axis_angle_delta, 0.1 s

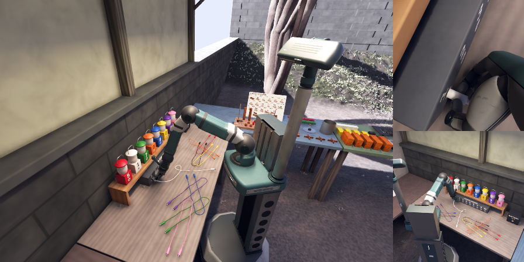R 593 -197 784, 68 32 -66, -35 -65 -67, 3, tips 17 35 105, 18 61 109, 6 45 63. Base. Camera 493 787 1752, -17 -85 -51, -98 19 2

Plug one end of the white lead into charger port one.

position: -1.6 -0.1 0.9; rotation: 0.29 0.76 -0.58 0.9; gripper: 1.2; thumb: 0.0 -0.6 0.1; index: -0.1 0.6 -0.1; middle: 0.0 -0.1 0.6
